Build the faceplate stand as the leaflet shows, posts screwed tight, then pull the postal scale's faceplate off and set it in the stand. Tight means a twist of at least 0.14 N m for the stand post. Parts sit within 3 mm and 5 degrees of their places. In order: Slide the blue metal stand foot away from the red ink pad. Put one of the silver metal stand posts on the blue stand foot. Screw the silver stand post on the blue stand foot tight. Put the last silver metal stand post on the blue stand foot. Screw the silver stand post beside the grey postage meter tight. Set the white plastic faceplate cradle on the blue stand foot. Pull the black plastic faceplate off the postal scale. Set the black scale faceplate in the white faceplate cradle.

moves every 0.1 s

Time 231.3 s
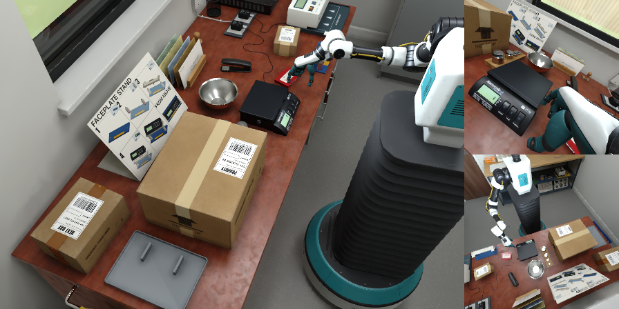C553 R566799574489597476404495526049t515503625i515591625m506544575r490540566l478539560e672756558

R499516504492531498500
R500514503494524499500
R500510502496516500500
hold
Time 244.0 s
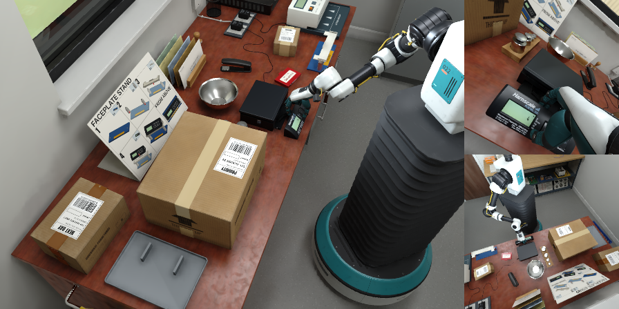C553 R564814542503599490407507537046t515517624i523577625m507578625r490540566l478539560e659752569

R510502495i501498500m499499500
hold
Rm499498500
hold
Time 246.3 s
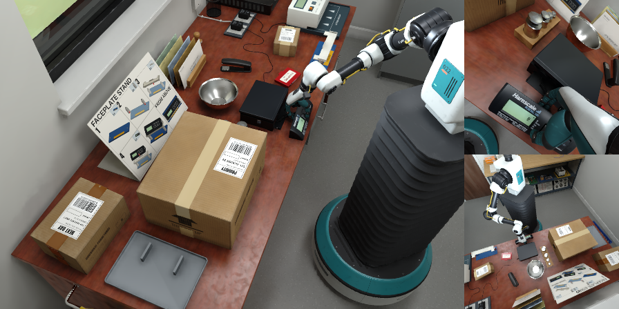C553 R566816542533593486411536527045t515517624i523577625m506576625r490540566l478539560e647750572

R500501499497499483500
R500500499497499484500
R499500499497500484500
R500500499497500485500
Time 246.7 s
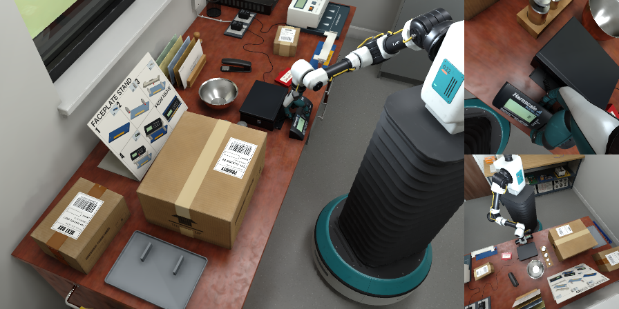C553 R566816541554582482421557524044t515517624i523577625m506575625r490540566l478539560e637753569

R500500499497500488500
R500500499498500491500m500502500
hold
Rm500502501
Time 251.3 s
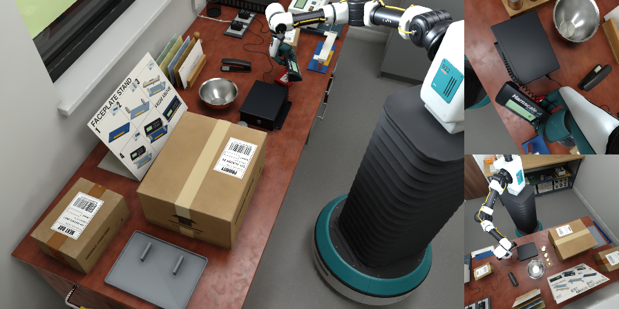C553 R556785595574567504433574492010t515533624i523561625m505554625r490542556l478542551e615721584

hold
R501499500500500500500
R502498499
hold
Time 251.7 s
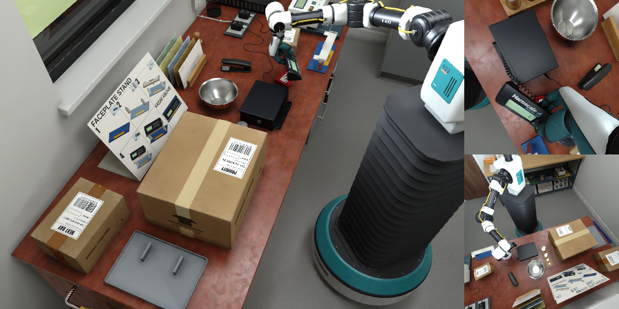C553 R556785596574567503433574491010t515533624i523561625m505554625r490542556l478542551e615722584

hold
hold
hold
R502497498
hold
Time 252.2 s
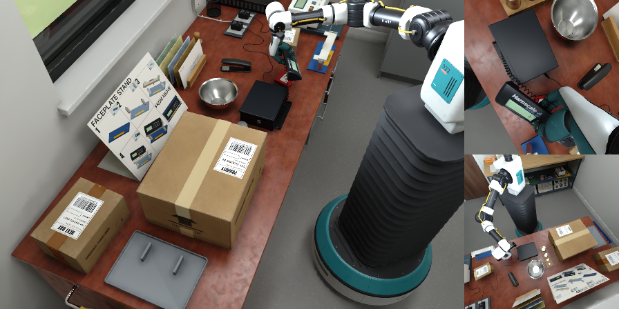C553 R556785596574567503433574491010t515533624i523561625m505554625r490542556l478542551e615721584

hold
R502497499
hold
hold
hold
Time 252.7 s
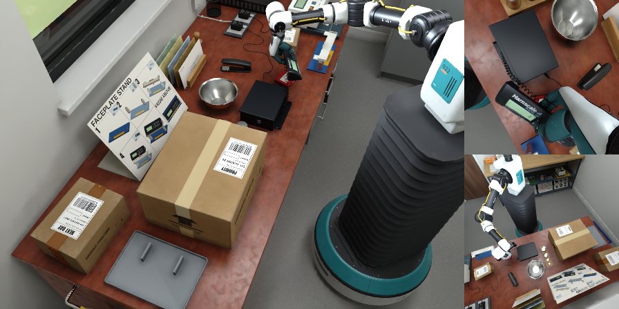C553 R557785596574567503433574491010t515533624i523561625m505554625r490542556l478542551e615721584

B501497492
B502491478
B503484461
B504479447
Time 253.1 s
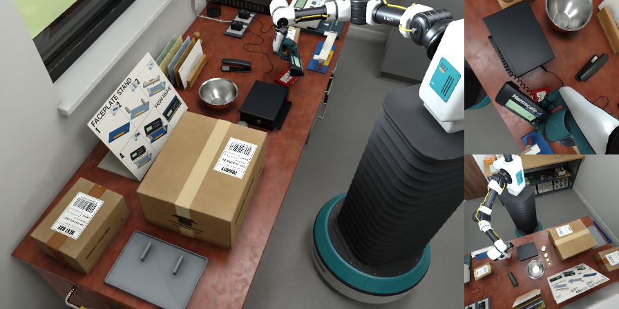C553 R560784601574567500433574494010t515533624i523561625m505554625r490542556l478542551e620721590

B504474435
B505472429
B505471427
Rt500513496i499496499m500492497r500501500 B505472429
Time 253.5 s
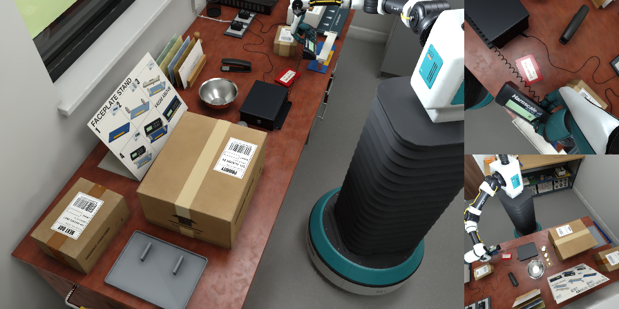C553 R584785633573567484433574508010t515533624i523561625m505554626r490542556l478542551e638721607

B504475436
B503479447
B503485461
B502491477
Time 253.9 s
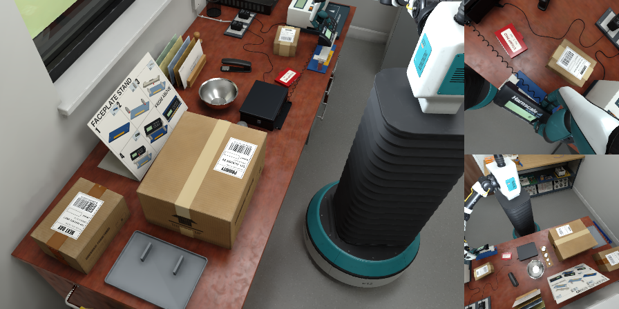C553 R606785652569567473435574518010t514533624i523560625m506555626r490543556l478542551e655721618

hold
hold
hold
hold
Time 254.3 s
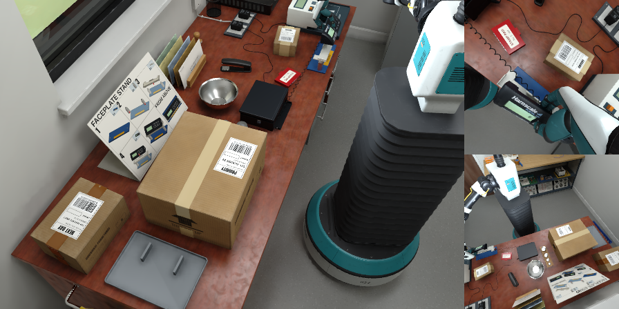C553 R608785653569567472436574520010t514533624i523560625m506555626r490543556l478542551e657721619

hold
R495502498503501499500
R487505495507501498500
R481507492509501498500
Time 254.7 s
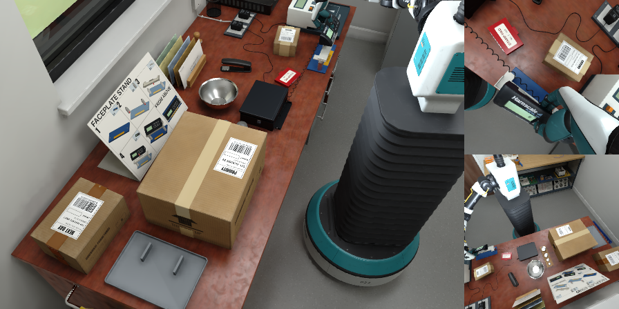C553 R607786653569567473436574522010t514533624i523560625m506555626r490543556l478542551e655725617

R479507492510502497500
R479509492511502497500
R479510492510502497500t502514496i500496499m500491496
R486512494508501498500
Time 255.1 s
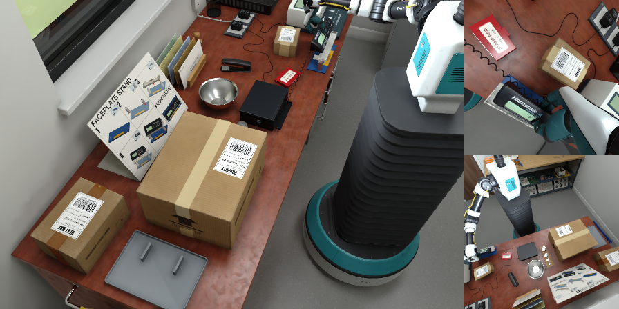C553 R597791650571568482440572535009t514533624i523560625m506555626r490543556l478542551e645737609

R493512496
R505509496502500499500
R512503494
R516499493
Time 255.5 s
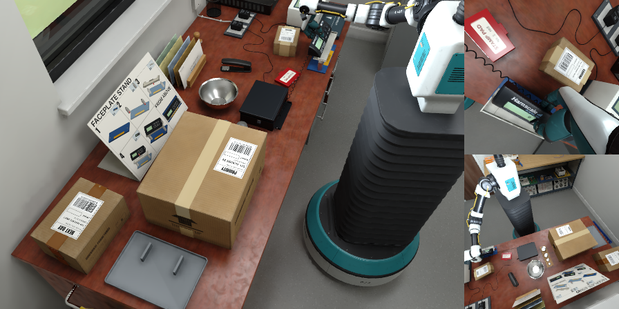C553 R597795649572567484442572538009t514533624i523559624m507555626r490543556l478542551e645741606

R515498493
R510497495
hold
hold
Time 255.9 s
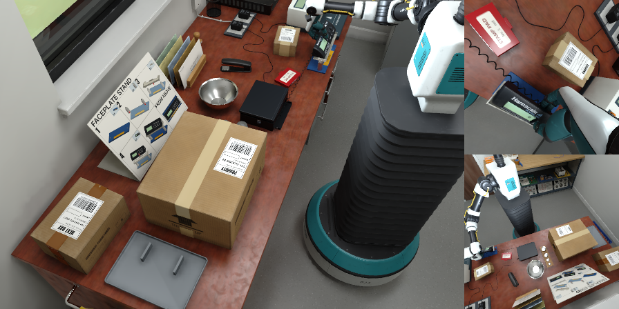C553 R601795647572567484441572538009t514533624i523559624m507555626r490543556l478542551e651738609

R500498499
hold
R501498499
hold
R502498500
hold
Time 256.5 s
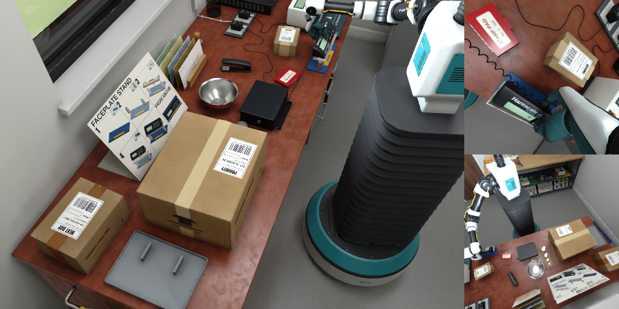C553 R601795647572567484441572538009t514533624i523559624m507555626r490543556l478542551e651738609

hold
hold
R502498497502500499500
R502499495502500498500
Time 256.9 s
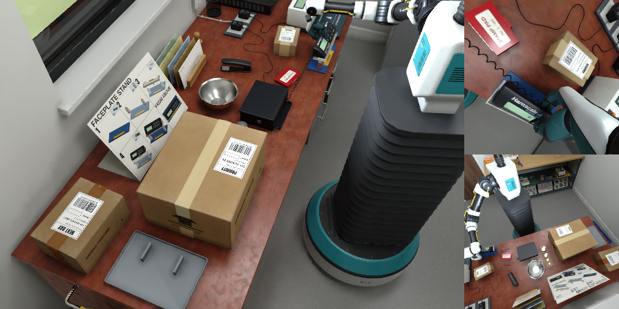C553 R602795647573567485442572539009t514533624i523559624m507555626r490543556l478542551e652738609

R502501494501500499500
R501501496499500501500
R502502499497500503500
R502502501496500503500
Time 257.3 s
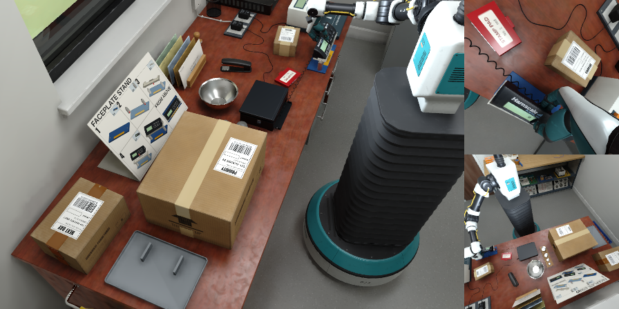C553 R602797646572568483441572537009t514533624i523559624m507555626r490543556l478542551e653738609

R501502501496501501500
R501501501496500500500
R500501501496500499500
R501501501t502515495i499497499m498490495
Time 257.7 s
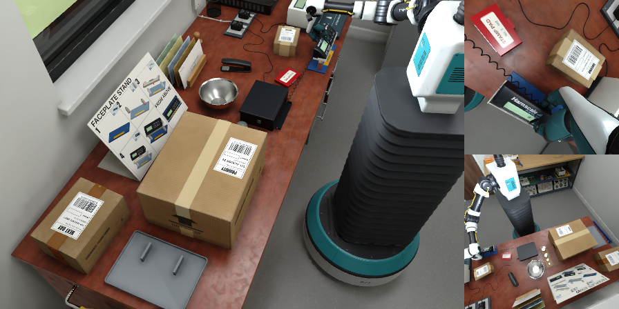C553 R602798647572567480441573533009t514533624i523559624m507555626r490543556l478542551e651738609

R500501500499500499500
R501500499
hold
hold
hold
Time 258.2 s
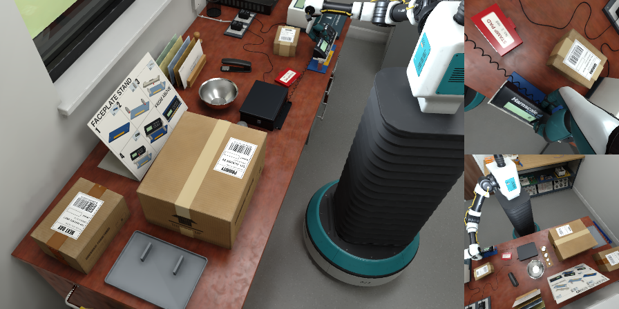C553 R602798647572566479441574532009t514532624i523558624m506554626r490543556l478542551e649739608

R500498499
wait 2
R501498499
hold
R500498499
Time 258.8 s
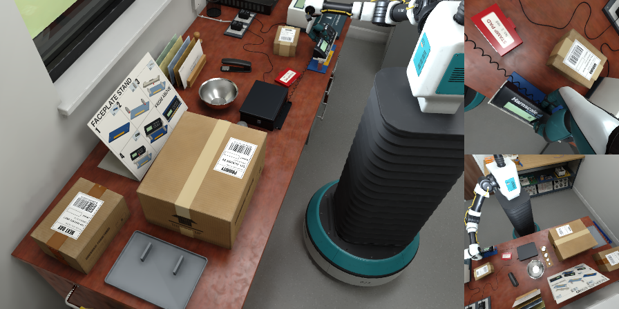C553 R602798647572566479441574532009t514532624i523558624m506554626r490543556l478542551e649739608

hold
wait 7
R501499499t502511497i500501500m500495497r500500501l500499501
R502500500t501497500i501511502m501510500r500498504l501499503
Rt501484500i501517501m501524500r500497509l500499505
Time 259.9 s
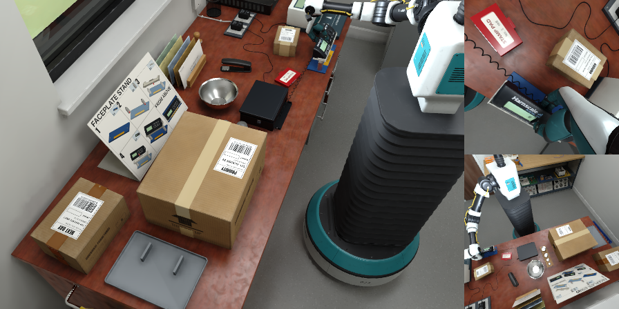C553 R602798647572566479441574532014t515531624i523563625m506558625r490542558l478541552e649739608

Rt501481500i501520501m500521500l501498505
Rt500482500m500518500l500499503
Rt500492500m499509499l500500502
Rt500498500m500507499r500501502l500500502
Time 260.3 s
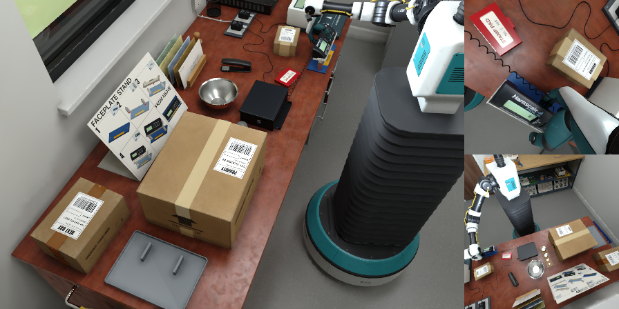C553 R602798647572566479441574532052t515512624i524580625m506579625r490540565l478540557e649739608

Rm500505499r500501502
Rr500501503
Rm500502500l500500501
Rm500501501
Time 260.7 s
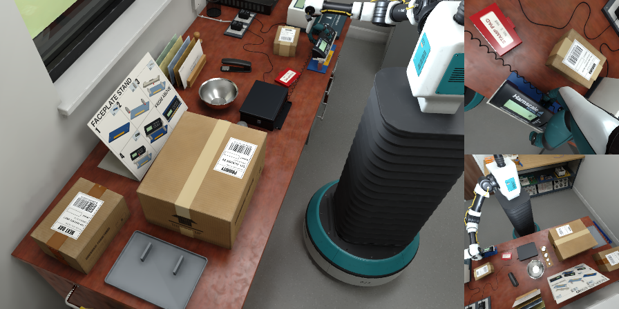C553 R602798647572566479441574533053t515513624i524580625m506582624r490540566l478540558e649739608

hold
Rm500500501
Rm500499500l501499501
Rm500499500r500500501
R501499499
R500498499
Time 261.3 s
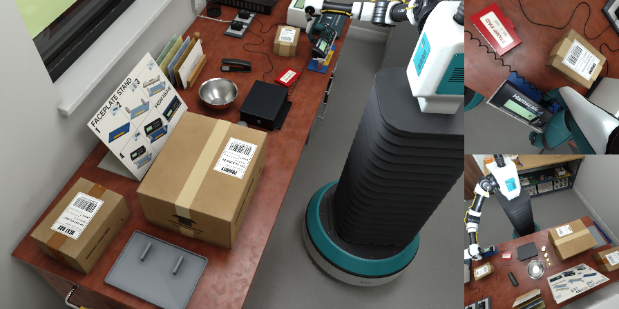C553 R602798647572566479441574533052t515513624i524580625m506581625r490540566l479539560e649739608

hold
R499497499
R499496499r499499500
R496493500500500501500m500500501
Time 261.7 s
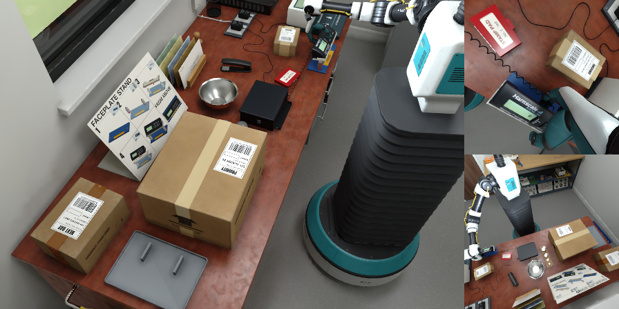C553 R601798647572566479442574532052t515513624i524580625m506581625r490540567l479539560e648739608

R492489501501500502500r500500499
R490485502501500504500
R491484502502500504500m500500499
R498485501
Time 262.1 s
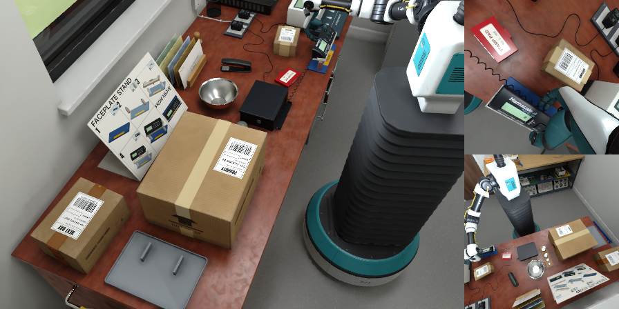C553 R597793649569570480438571534052t515513624i524580625m506580626r490540566l479539560e648737609

R505487498
R510491496500500501500
R510495495
R507498496
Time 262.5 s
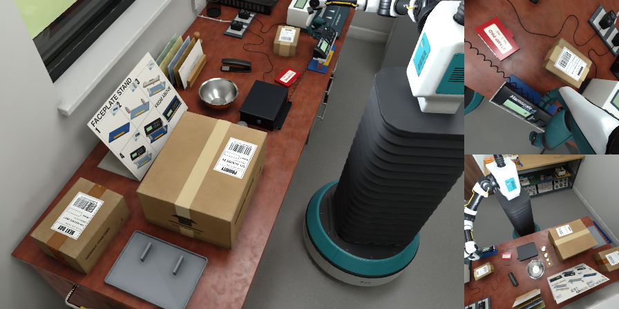C553 R600790648568570481437570534053t515513624i524581625m506581625r490540566l479539560e654732613

hold
R498494499
R493488501
R487478500501500502500
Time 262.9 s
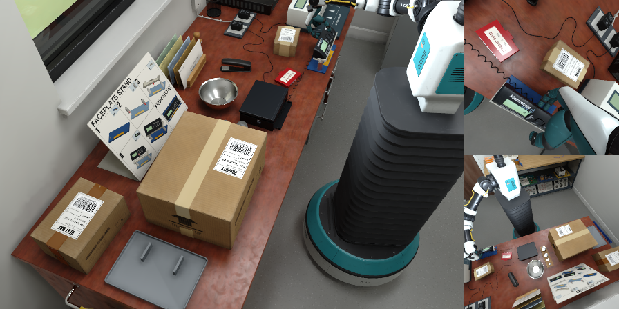C553 R599788648568570480437570534052t515513624i524581625m506581625r490540566l479539560e653731614

R484469497502500504500
R484461493503496504500
R487458487504492502500
R490458484506489501500
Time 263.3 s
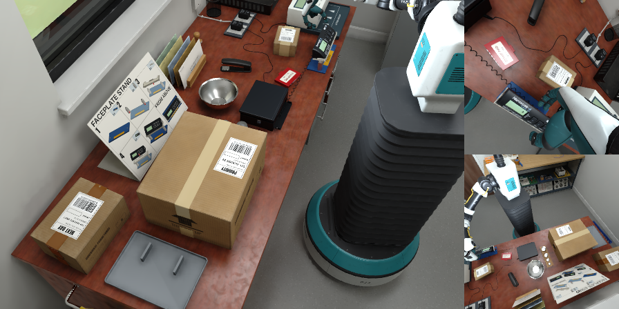C553 R592773645566574489432566532052t515513624i524581625m506581625r490540566l479539560e653726616

R493459482506487500500
R496466484505488499500
R497474488504490499500
R498485493502494500500
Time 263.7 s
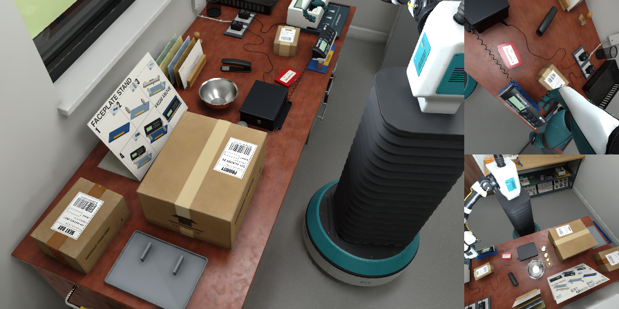C553 R590761641567574505428564526052t515513624i524581625m506581625r490540566l479539560e654719619

R499493497
R501498498
hold
hold
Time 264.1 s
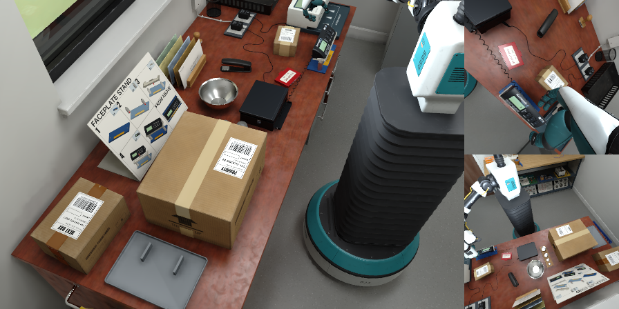C553 R590761640567574505427564525052t515513624i524581625m506581625r490540566l479539560e654717620

hold
R500498499
R499498499
hold
hold
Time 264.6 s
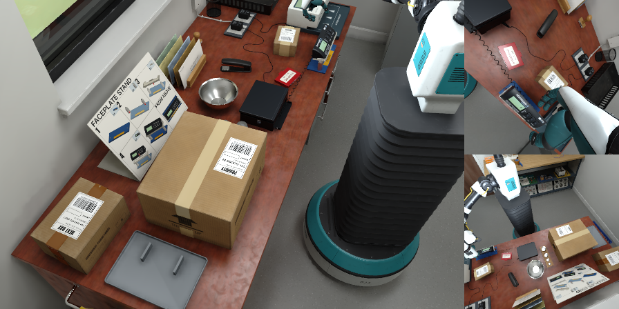C553 R590760640567574505427564525052t515513624i524581625m506581625r490540566l479539560e654718619

hold
B499500498
B494501487
B485503470
B476505453
